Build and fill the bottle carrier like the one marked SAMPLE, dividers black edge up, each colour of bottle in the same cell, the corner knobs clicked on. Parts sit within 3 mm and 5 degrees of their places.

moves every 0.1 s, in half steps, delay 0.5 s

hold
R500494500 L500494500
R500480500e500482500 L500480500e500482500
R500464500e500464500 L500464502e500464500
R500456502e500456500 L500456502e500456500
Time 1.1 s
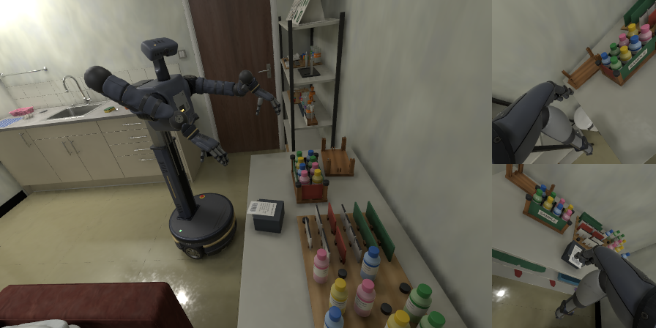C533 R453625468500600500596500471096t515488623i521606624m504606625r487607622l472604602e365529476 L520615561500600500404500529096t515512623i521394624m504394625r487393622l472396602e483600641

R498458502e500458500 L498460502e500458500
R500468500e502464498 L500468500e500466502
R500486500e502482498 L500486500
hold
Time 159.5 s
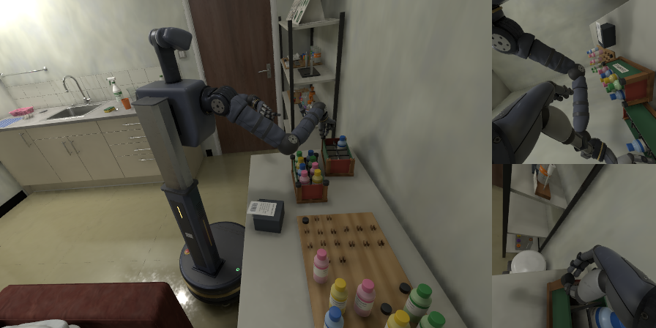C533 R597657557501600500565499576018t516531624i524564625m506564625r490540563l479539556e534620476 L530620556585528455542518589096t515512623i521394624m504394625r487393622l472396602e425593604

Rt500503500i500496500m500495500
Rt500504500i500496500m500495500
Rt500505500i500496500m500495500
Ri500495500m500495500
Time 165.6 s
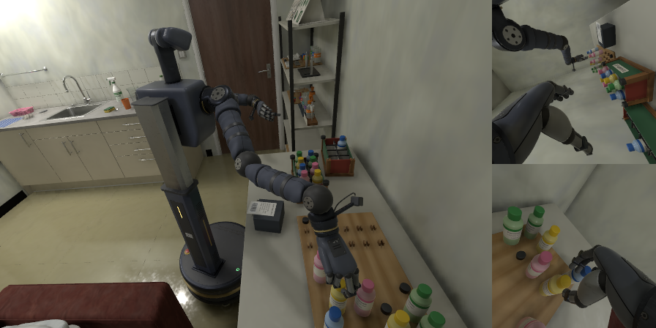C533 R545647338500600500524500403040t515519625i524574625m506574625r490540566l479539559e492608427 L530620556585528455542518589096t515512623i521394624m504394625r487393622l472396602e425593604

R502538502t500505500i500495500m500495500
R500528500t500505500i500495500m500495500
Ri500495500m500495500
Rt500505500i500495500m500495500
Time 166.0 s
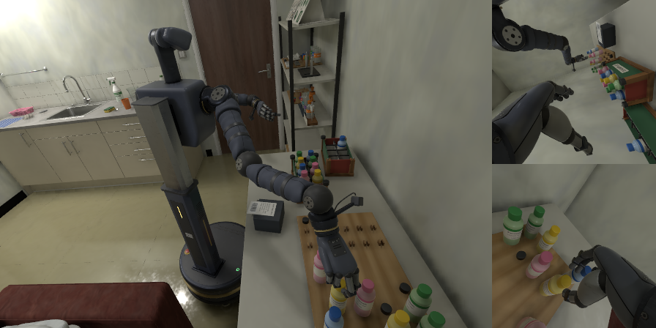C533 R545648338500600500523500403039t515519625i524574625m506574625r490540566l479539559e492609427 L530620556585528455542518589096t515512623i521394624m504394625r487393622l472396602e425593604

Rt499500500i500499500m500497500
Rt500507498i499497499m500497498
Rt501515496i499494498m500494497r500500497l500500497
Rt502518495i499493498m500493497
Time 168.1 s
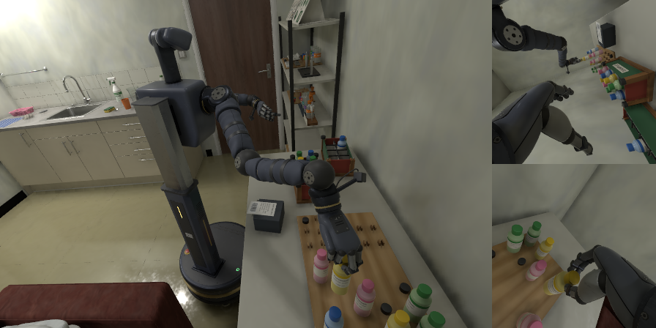C533 R546627341500600500525500403020t515529624i524565625m507564625r490542556l478541551e492605425 L530620556585528455542518589096t515512623i521394624m504394625r487393622l472396602e425593604

R531498605502468500500
R529502607502468500500
R529502607502468500500
R531502607502468500500
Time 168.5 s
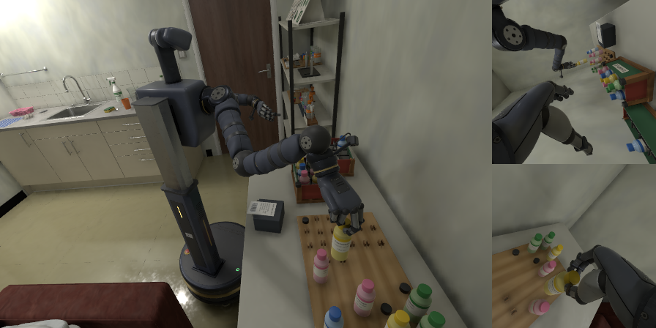C533 R550613357500600499540500409020t515529624i524564625m506564625r490543556l478541551e490606425 L530620556585528455542518589096t515512623i521394624m504394625r487393622l472396602e425593604

R531502607502466498500
R531502607502466498500
R531500607502468500500
R531500607502468500500
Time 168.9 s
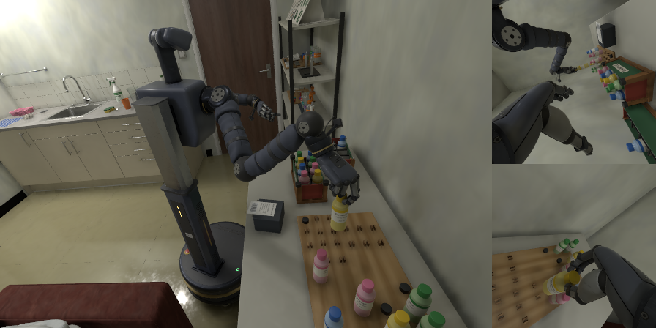C533 R557612381499600499561500421020t516529624i524565625m506564625r490543556l478541551e489614429 L530620556585528455542518589096t515512623i521394624m504394625r487393622l472396602e425593604

R531500607502468500500e506502503
R531500607502468500500e503494496
R529498607502468498500e502486490
R531498607502468498500e513488494
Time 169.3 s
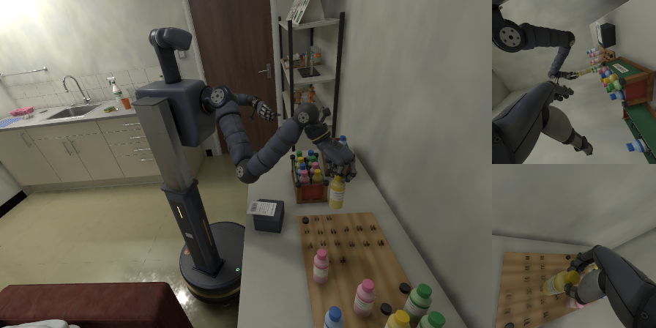C533 R563613404500600499579500438020t516529624i524565625m506564625r490543556l478541551e490621434 L530620556585528455542518589096t515512623i521394624m504394625r487393622l472396602e425593604

R531500607502468500500e528496505
R531500607502466500500e536500513
R531500607502468500500e540498516
R531498605500468498500e542494516
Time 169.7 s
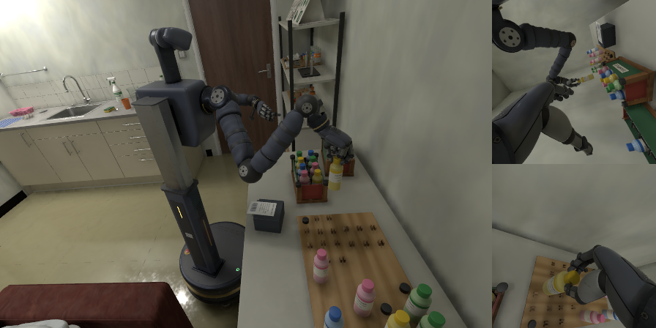C533 R570613428500600499591500459020t516529624i524565625m506564625r490543556l478541551e492622436 L530620556585528455542518589096t515512623i521394624m504394625r487393622l472396602e425593604

R529498605500468498500e544492516
R527498605502468500500e548488517
R529498607502468500500e552484518
R529500605502468500500e551482520
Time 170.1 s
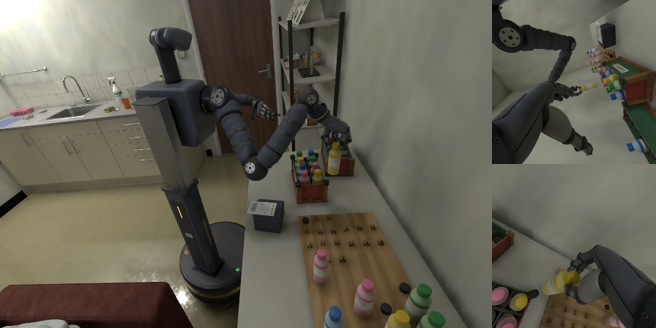C533 R577613454499600499599501486020t516529624i524565625m506564625r490543556l478541551e500620437 L530620556585528455542518589096t515512623i521394624m504394625r487393622l472396602e425593604

R529500605502468500500e553478522
R529498605500468498500e553474522
R529498605500468498500e554470524
R529498605502470500500e554464526
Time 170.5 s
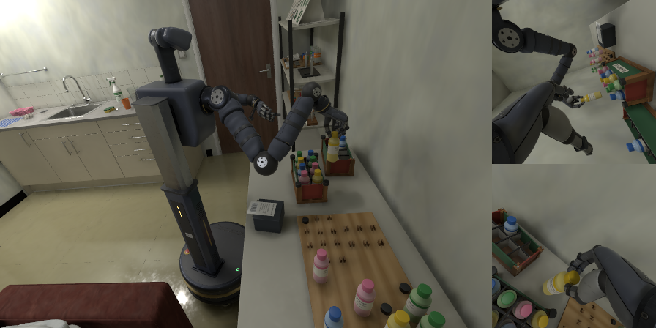C533 R583613475500600499600500507020t516529624i524565625m506564625r490543556l478541551e507618440 L530620556585528455542518589096t515512623i521394624m504394625r487393622l472396602e425593604

R529498607502470500500e555466535
R529500607502468498500e554466538
R529504605502468498500e552456536
R529510605502468498500e551442534
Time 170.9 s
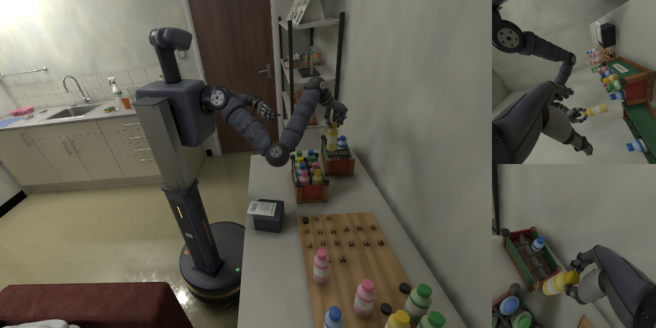C533 R590613498500600499595500531020t516529624i524565625m506564625r490543556l478541551e519613444 L530620556585528455542518589096t515512623i521394624m504394625r487393622l472396602e425593604

R528518603502468498500
R527536597502472498500
R523550584502476498500
R516548548502486498500
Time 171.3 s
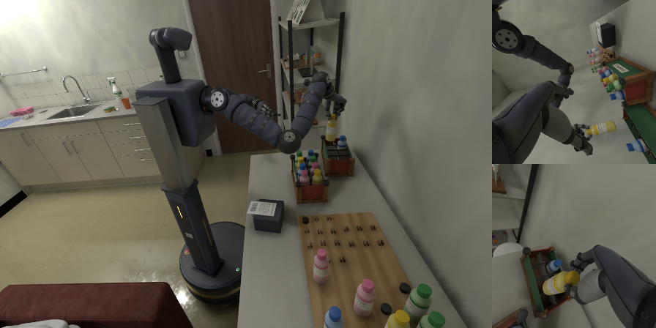C533 R597614525499600499583501556020t516529624i524565625m506564625r490543556l478541551e535601454 L530620557585528455542518589096t515512623i521394624m504394625r487393622l472396602e425593604

R509538518502494498500
R503528505
R500516502
R500510502
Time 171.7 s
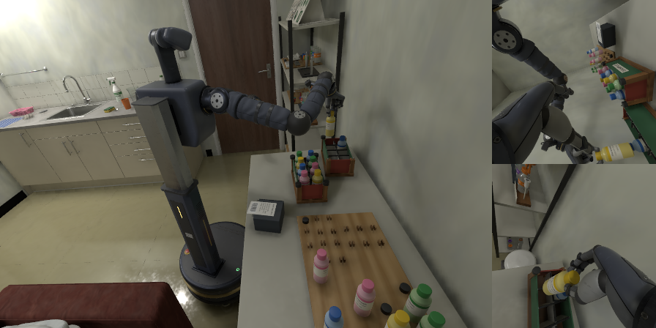C533 R602621544500600499571501571020t516529624i524565625m506564625r490543556l478541551e542590459 L530620557585528455542518589096t515512623i521394624m504394625r487393622l472396602e425593604

R499506504500498500500e504488503
R499500504
hold
hold
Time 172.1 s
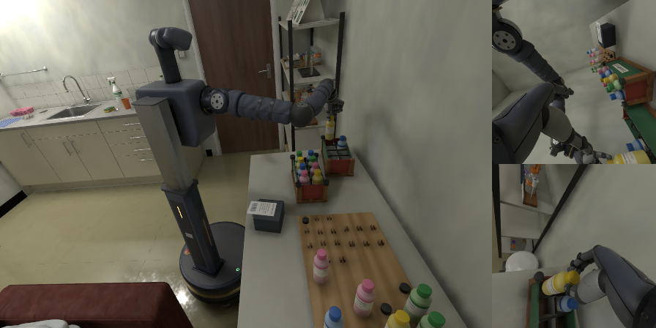C533 R603628548500600500567500574020t516529624i524565625m506564625r490543556l478541551e545583462 L530620556585528455542518589096t515512623i521394624m504394625r487393622l472396602e425593604

R502502500
R504510503
R502522502
R500536500
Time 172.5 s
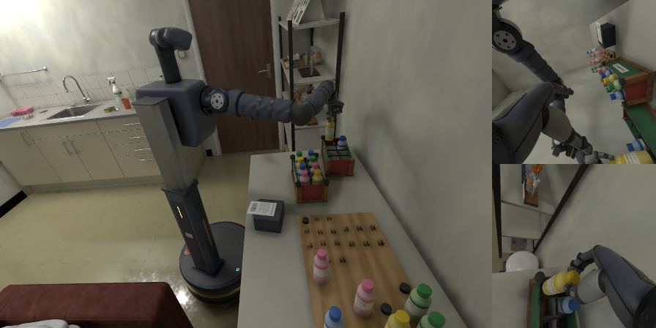C533 R603630549500600500566500575020t516529624i524565625m506564625r490543556l478541551e546582462 L530620557585528455542518589096t515512623i521394624m504394625r487393622l472396602e425593604

R500554498
R500564498e499518504
R500562502e495544505
R499556504
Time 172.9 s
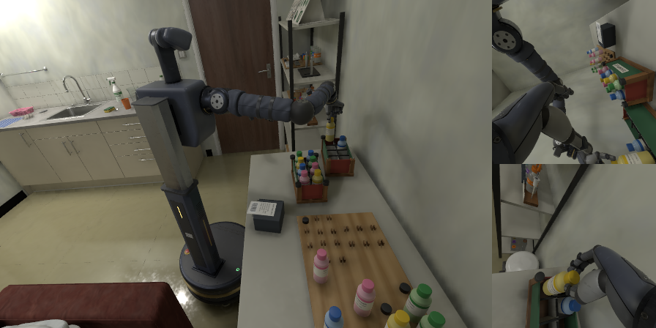C533 R604633549500600500566500575020t516529624i524565625m506564625r490543556l478541551e546580463 L530620557585528455542518589096t515512623i521394624m504394625r487393622l472396602e425593604

R498540502
R498524500
R498508500
R498500500t501517495i498490497
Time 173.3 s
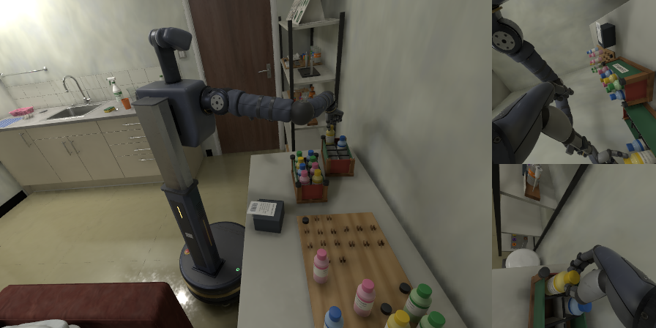C533 R604646549500600500566500575020t516529624i524565625m506564625r490543556l478541551e546584464 L530620556585528455542518589096t515512623i521394624m504394625r487393622l472396602e425593604

hold
hold
Re494520499
Re486550501
